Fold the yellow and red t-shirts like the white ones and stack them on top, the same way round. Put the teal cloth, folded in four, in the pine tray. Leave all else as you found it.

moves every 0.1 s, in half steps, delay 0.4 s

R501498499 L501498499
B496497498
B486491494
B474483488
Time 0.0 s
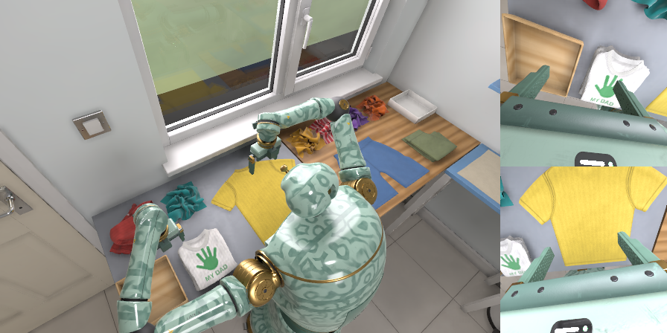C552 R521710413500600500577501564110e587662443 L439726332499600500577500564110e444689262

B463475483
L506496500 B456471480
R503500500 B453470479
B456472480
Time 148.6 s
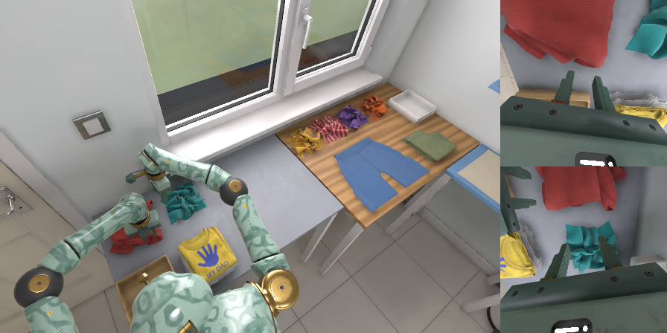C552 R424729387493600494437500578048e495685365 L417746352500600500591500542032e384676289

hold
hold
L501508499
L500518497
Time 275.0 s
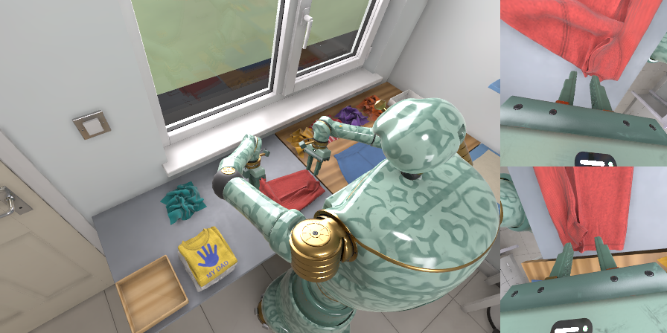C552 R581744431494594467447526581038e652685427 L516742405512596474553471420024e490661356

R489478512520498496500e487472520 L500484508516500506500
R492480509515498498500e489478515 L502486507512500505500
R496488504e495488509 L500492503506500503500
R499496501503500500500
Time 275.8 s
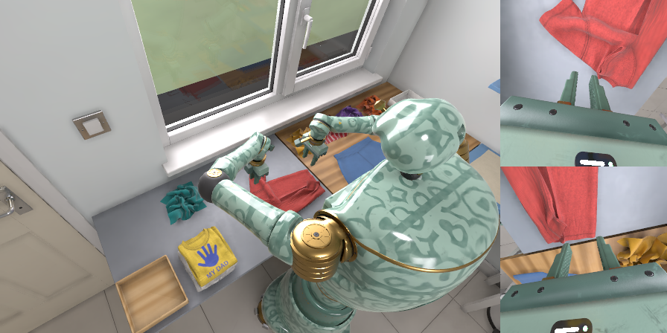C552 R576733438500600500444500583044e648674435 L515733411500600499555500417021e482656350

R498506493501510493500e486494504 L496502499501500499497
R495510490502516491500e476488508 L491502498503500497500
R494512486502520489500e469486510 L489502498503500497500
R494512483504522487500e465488509 L487502496503500497500
R494512483503524484500e459490506 L487502496504498496500
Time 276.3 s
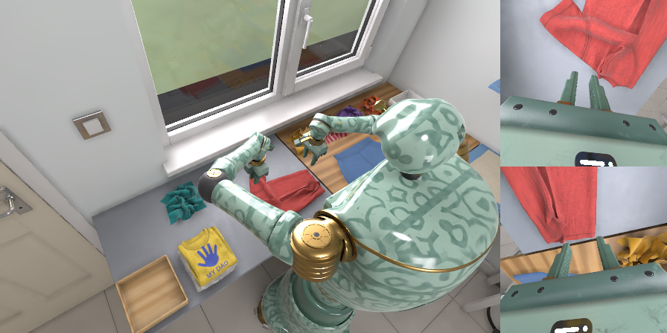C552 R576733438500600500445500584044e648674435 L515733411500600499555499417021e482656350

R495516482505528483500e455490505 L487502496504500496500
R493516480505530483497e453492504 L487502496503500494497
R492516479505530483500e450492501 L486504495503500494500
R492516479502528483500e450494498 L486504495504500493500
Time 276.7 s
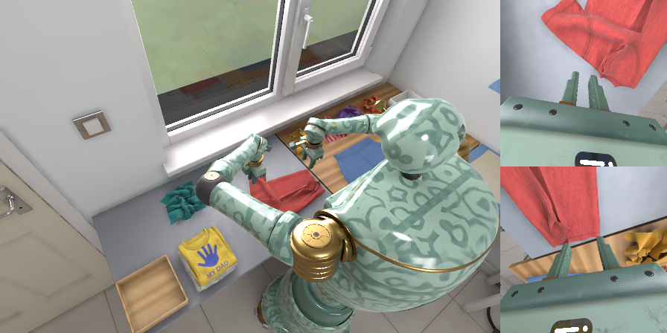C552 R575736435508600501457502590044e642672437 L513734411502600501555500417018e480657348

R492516479502528483500e454500494 L486502498505500494500
R493514480503528484500 L487502496504500496500
R495512482505524486500 L489502498503500497500
R495512485504522487500 L490502496503500497497
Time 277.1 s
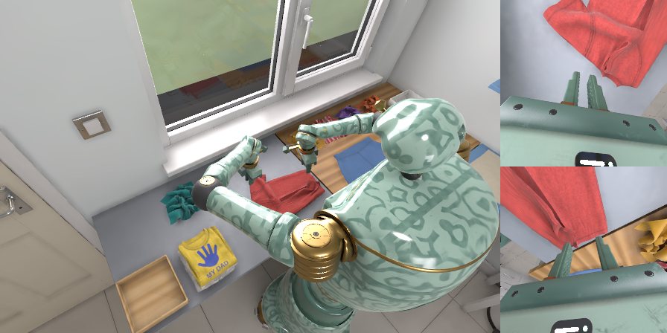C552 R574739432521598502477503597041e632670437 L510734410506600504555500417015e478658344

R495510487501518490500 L491502498503500497500
R498506490501512493500 L494502497501500496500
R498502493501506496500
hold
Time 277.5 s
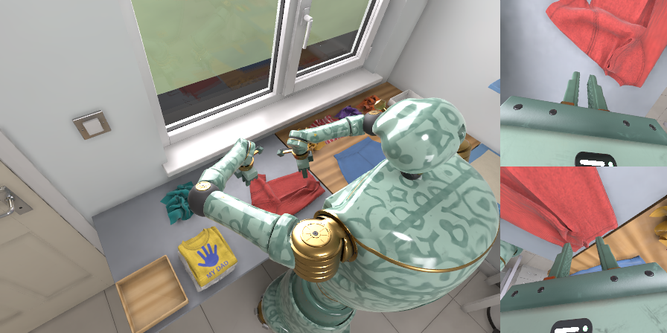C552 R572743428532595500497502600041e624671435 L507735409509599506555500417015e476659341

R500500500 L500498500
hold
hold
hold
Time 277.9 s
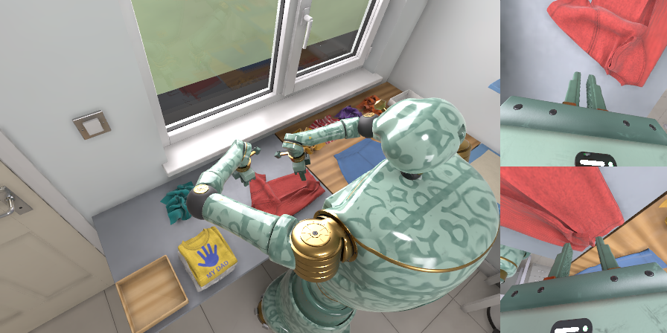C552 R572744426538593497507500600041e620672433 L505736409512599507555500417012e475659339

R504500504496500504500
R509500511492500506500
R513500515486500506500
R514500518483500509500
R517502520482500511500
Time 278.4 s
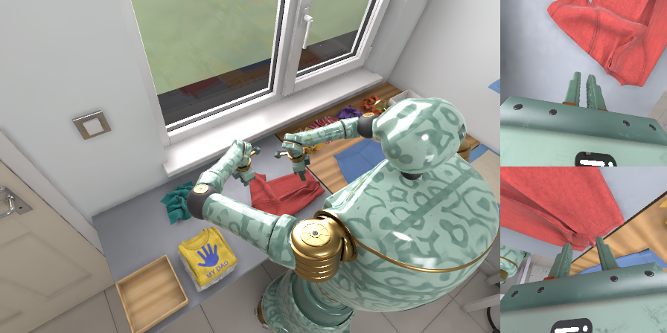C552 R571744426538593497507500600041e619672433 L505736409512599507555500417012e475659339

R517504520478498512500
R518506519477498514500
R518506519475498515500
R516506515472500515500
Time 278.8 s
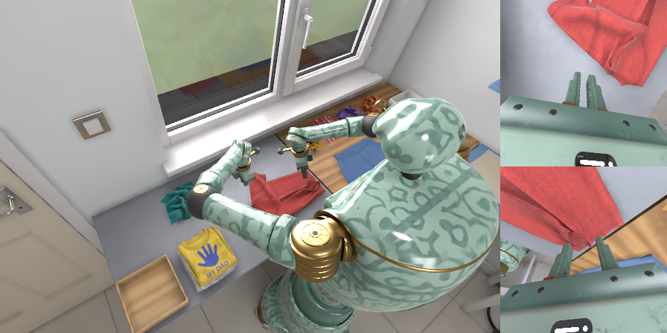C552 R574745430532594487507511599041e625672435 L505736409512599508555500417012e475659340

R515508513470500516500
R515512511470498518500
R512512508470498518500
R509512502468498517500
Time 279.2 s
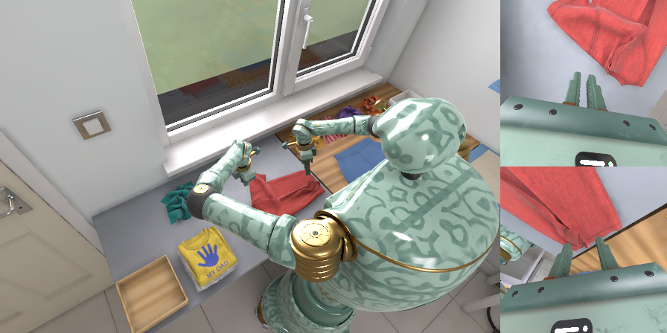C552 R577746434524593471504529596041e631673435 L505736409512599508555500417012e475659339

R504512501468500517500
R501514499468500514500
R501520493471500511500
R501528487473500506500
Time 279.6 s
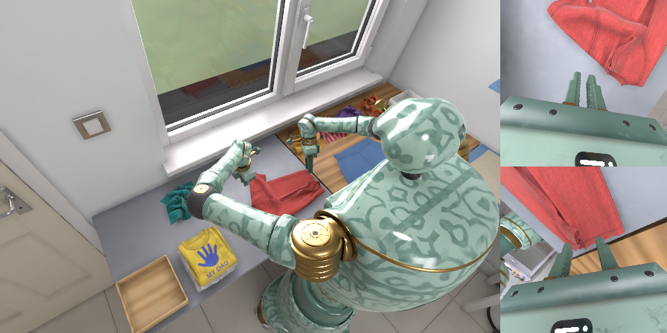C552 R580748436513586451498550587041e634675434 L505736409512599507555500417012e475659339

R501532484476500500500
R501524482483500498500
R499514480487500499500
R503508479
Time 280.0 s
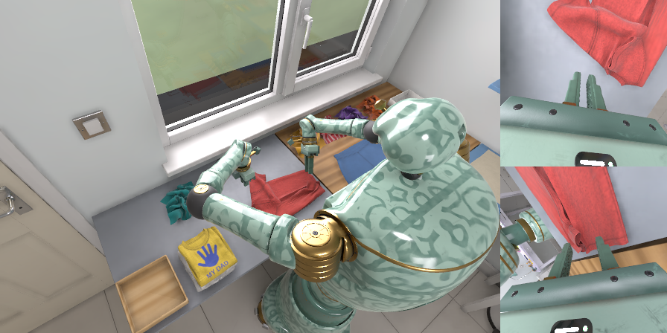C552 R581752435506573432493568573041e628678432 L505736409512599507555500417012e475659339

R503504476
R504500474
R504500471
R503500470
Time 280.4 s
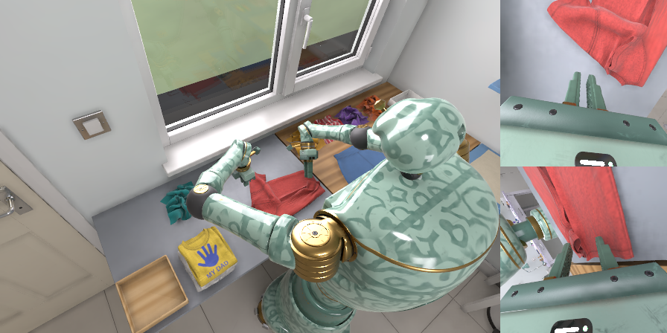C552 R581757431507564424493577564041e615681426 L505736409512599507555500417012e475659340

R501498472
R503498476
R503498481
R502500489
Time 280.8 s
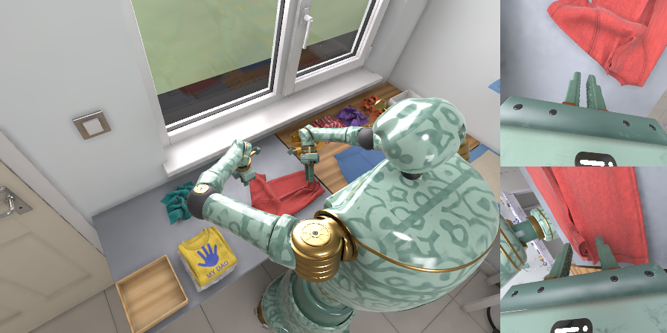C552 R582757426507565424493576564041e623683428 L505736409512599507555500417012e475659340

hold
hold
R500498500500500500485
hold
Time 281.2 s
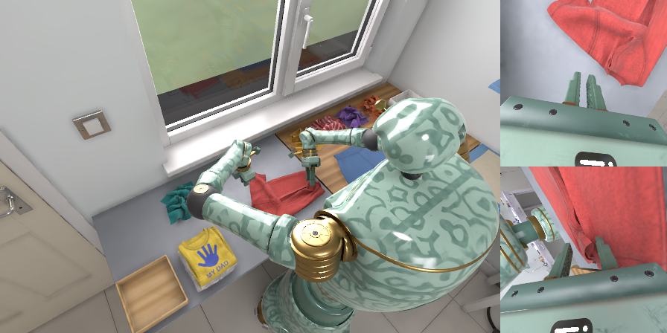C552 R582757421507565424493576564041e629684428 L505736409512599507555500417012e475659339

hold
hold
R501500499500500500486
hold
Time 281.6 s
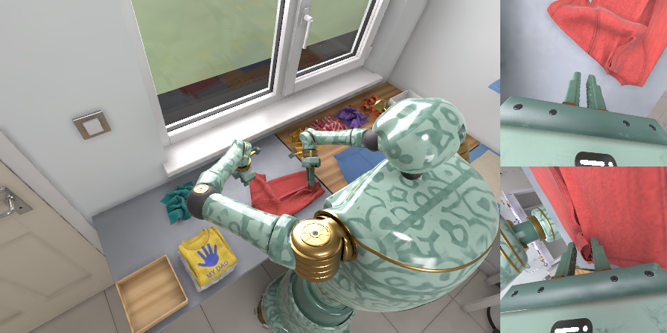C552 R582757421507564424493576564026e629684428 L505736409512599507555500417012e475659339

R500498500500500500494
R500498500500500500494
hold
hold
hold
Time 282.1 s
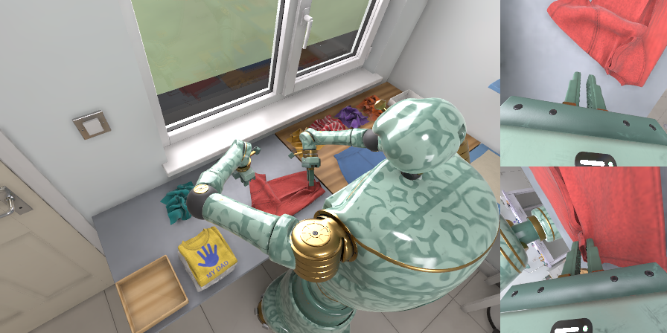C552 R582757421507564424493576564012e629684428 L505736409512599507555500417012e475659340

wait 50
R499500499
hold
hold
hold
hold
hold
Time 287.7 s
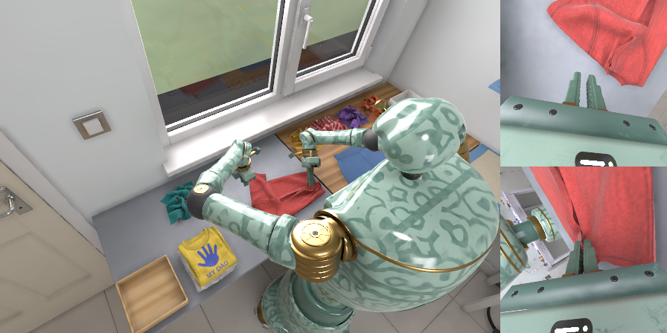C552 R582757421507564424493577564004e629684428 L505736409512599507555500417012e475659340

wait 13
R501496499500502500500 L510500504
R503494497503504500500 L520500510500502500503
R504494498503504500500 L530498514
R506492500503506500500 L533498517500502500503
R506490497503506500500 L538500518
R507490495503508500500 L543500521501502499500
R507490495503508500500 L548500522
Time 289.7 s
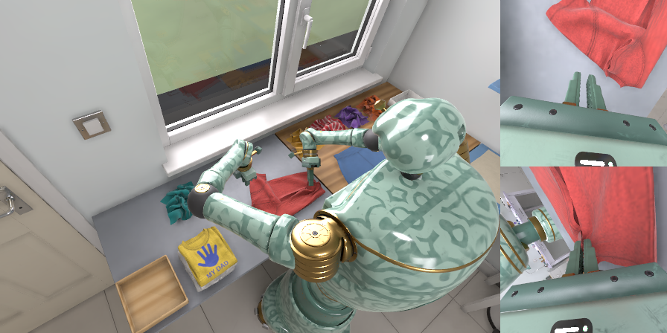C552 R582757421506565424494576565004e631684428 L507736410512599507555500416013e476659341

R507490495504510498500 L551500524501502499505
R507488495506510500500 L554502524501504499500
R510488492506510500500 L555502526
R510488492506512500500 L558502526501504499500
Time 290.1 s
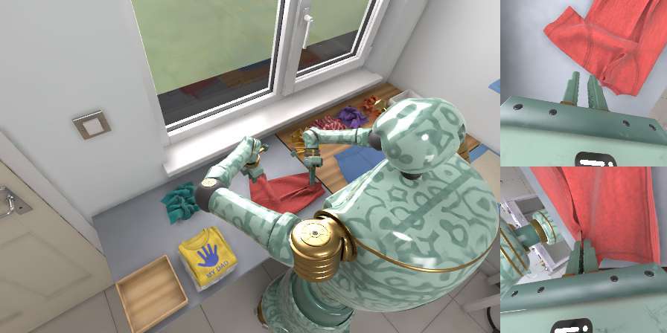C552 R583755420503567425497575566004e636684429 L515736414512599507554499416016e481660346

R510488492504512498500 L559502527501504499505
R510488492504512498500 L558504526
R510488492506512500500 L556504524503502500503
R511490491506512500500 L553504521503504500500
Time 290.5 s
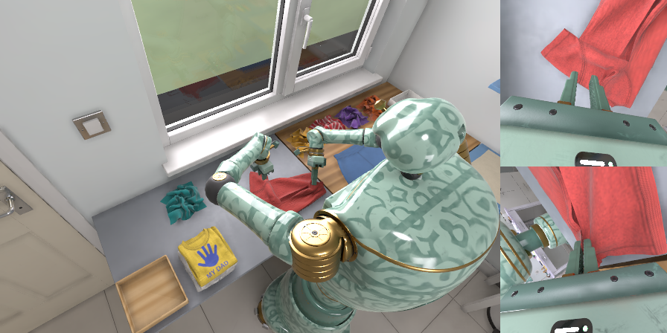C552 R584753419498569428502572569004e644684429 L526736420513599507552499415021e487662353

R509490490507512501500 L553502519501504499500
R509492490509506508500 L550504519501504499500
R509492490512498516500 L549506517501504499503
R509494490515490522500 L548508516501504499500
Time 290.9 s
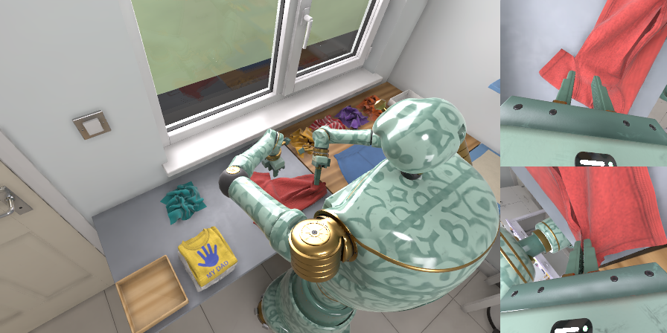C552 R586751418492572431509569571004e652684428 L538737425514599508550499414029e496664359

R508494488517484526500 L547508513501504499500
R508494488518484527500 L545508513503504500500
R508494488518484527500 L545508513503504500500
R509494487518484527500 L543510512501504499500
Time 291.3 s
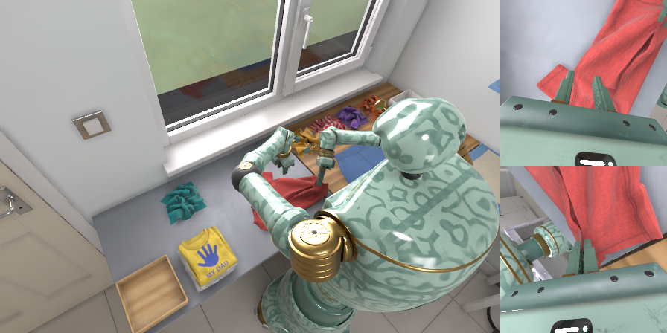C552 R588749416485576436508565575004e660683426 L548738430515599508548499412032e505665364

R509494487517484526500 L539512511501504499503
R509494487517484526500 L536514508
R509496487517486526500 L533512508501504499504
R508496488515486525500 L531512507
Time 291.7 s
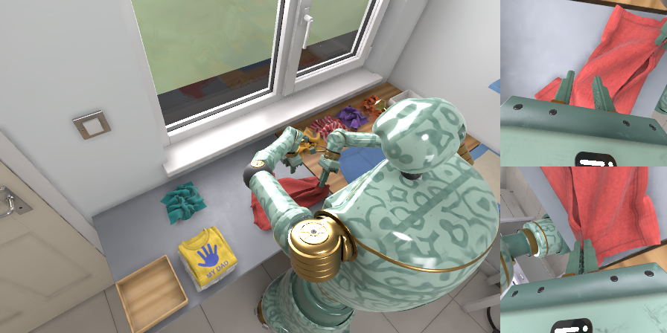C552 R590748413476579444488555583004e668682423 L558740433516598508545500411032e514667368

R506496487515486522500 L530512506501502499500
R506496487515488522500 L529514504501502499500
R508496488514488521500 L524512503501504499500
R508496488512488519500 L521510500
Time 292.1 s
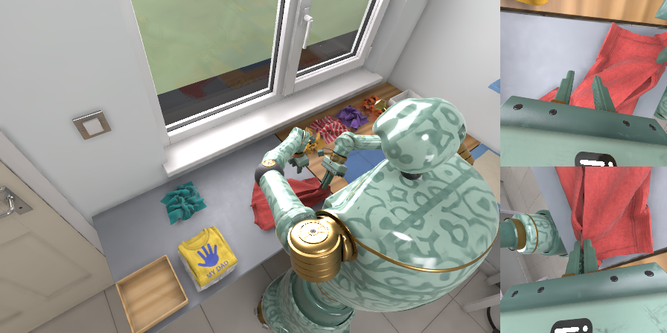C552 R592747411467580451469540586004e676680420 L566743435518598508543500410032e523668370

R505496488511490518500 L518510501500502500500
R504498490509492517500 L516510501500502500500
R505498491509492514500 L514508499500502500503
R504498493508494510500 L508508500
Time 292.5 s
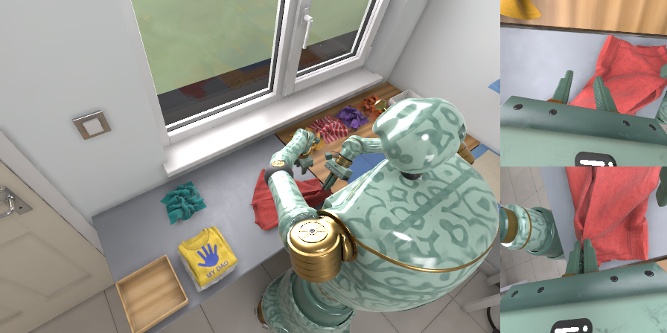C552 R593746408459579455455525586004e682678418 L571746436519598508541500409036e530670370

R503498494506494508500 L506506500
R501500496 L503502500503502500500
L503500500
L500500500500500500500
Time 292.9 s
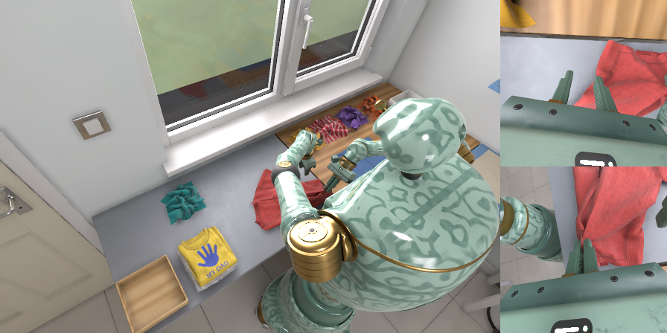C552 R594746406452577458447513584004e686676416 L575748436519598507539499408037e535670370

hold
hold
hold
L497496497500504500500
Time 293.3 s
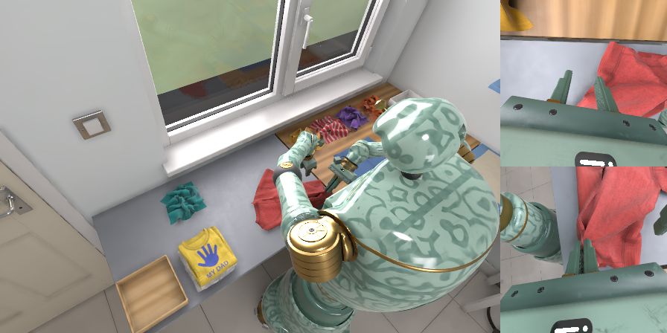C552 R595746406451576459445509583004e687676415 L576749436519598508538500408039e536671370

L493492496501510501500
L487490496501514501500
L484488497500518503500
L483488495499520501500
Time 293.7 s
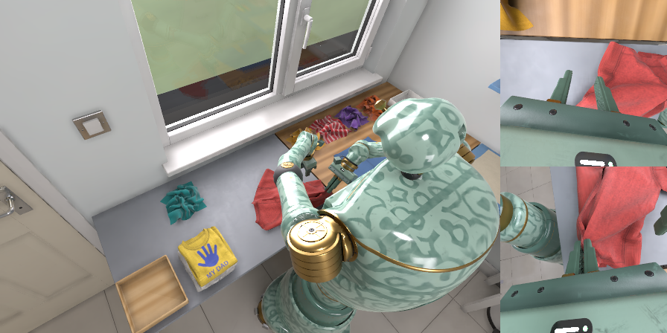C552 R595746406451576459445509583004e687676415 L576749436519598508538500408039e537671370

L481488494499522501500
L480486492500524503500
L478486494500526503500
L477486493500528503500
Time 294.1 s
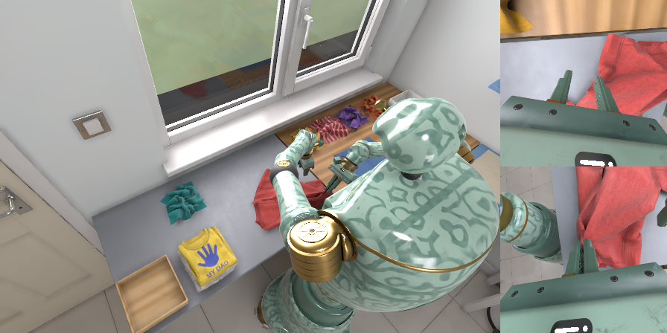C552 R595746406451576459445509583004e687676415 L573747436518598506528501404039e533670370

L474488493500530503500
L473488491500532503500
L470488492499534504500
L471488490499536504500
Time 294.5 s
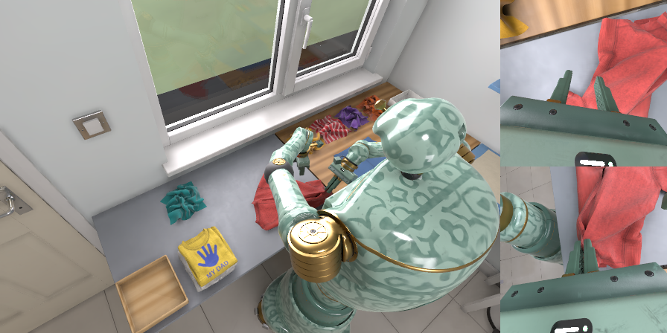C552 R595746406451576459445509583004e687676415 L569745435518598503510501401039e529668371

L471490490500536503500
L467492492500536503500
L467494489499538504500
L467494489500538506500
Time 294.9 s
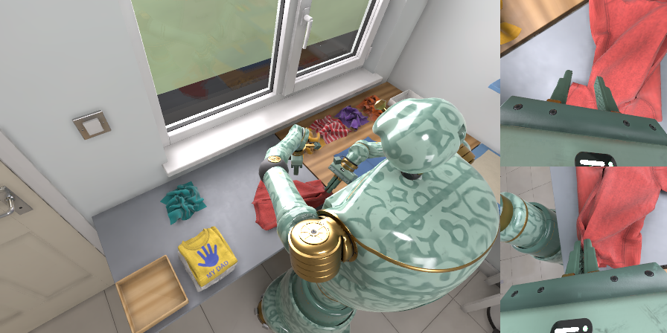C552 R595746406451576459445509583004e687676415 L563742433515599499486501401039e525665371

L468496490502538504500
L467498489500538503500
L466500490500538503500
L466502490503538503500
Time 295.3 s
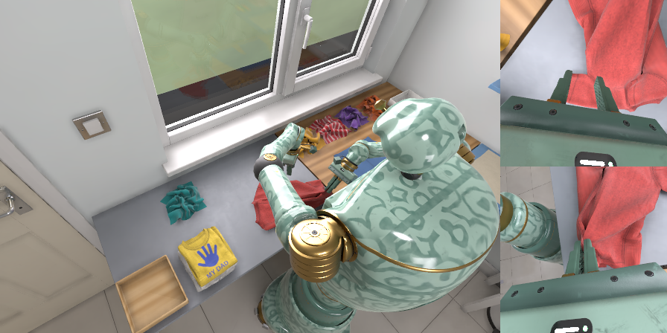C552 R595746406451576459445509583004e687676415 L556741431512599496460501408039e521663371

L466504490504538501500
L467506489504536501500
L468508490501536501500
L470510492501536501500
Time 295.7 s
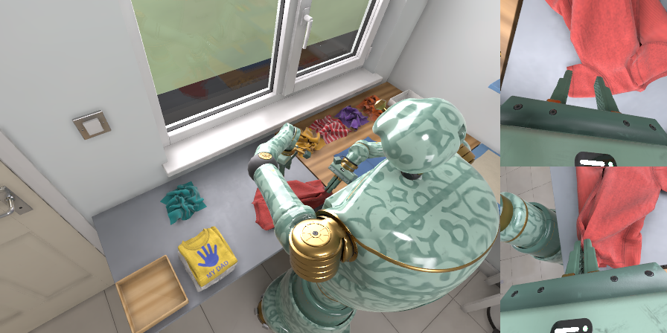C552 R595746406451576459445509583004e687676415 L549741429508600494436501423039e516661371

L469512493503536503500
L468514490504534501500
L470514492504532501500
L473516491503530500500
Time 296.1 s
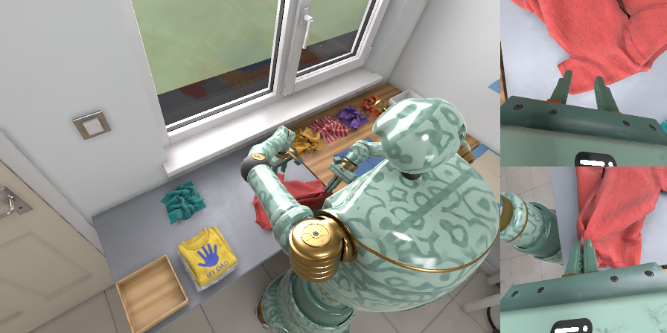C552 R595746406451576459445509583004e687676415 L543742427505600495418501443039e511660369

L473516491501528501500
L476516491503528503500
L477516493503526503500
L478516491501524501500
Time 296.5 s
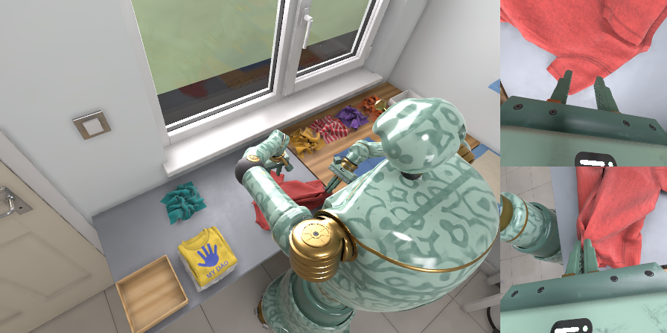C552 R595746406451576459445509583004e687676415 L536745425503600497406502465039e507660367

L480516492503522500500
L484514494503520500500
L484512497501518501500
L487510496501514501500
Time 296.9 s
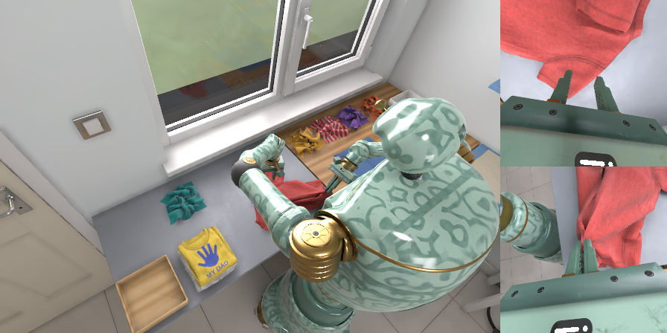C552 R595746406451576459445509583004e687676415 L531749423501600498401501484039e504661365

L490508496500512500500
L494506497
L499502499500502500500
hold
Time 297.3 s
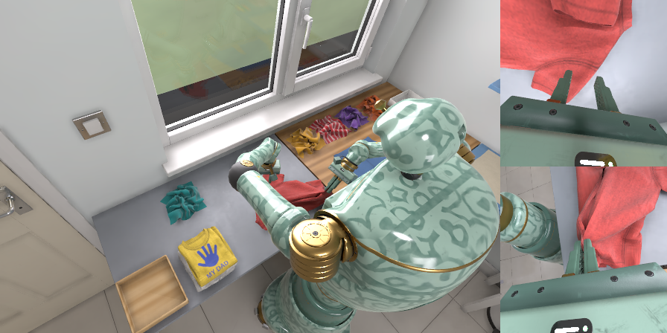C552 R595746406451576459445509583004e687676415 L528752422500600500400500498039e502662364

hold
L501508499
L504516498
L507526498
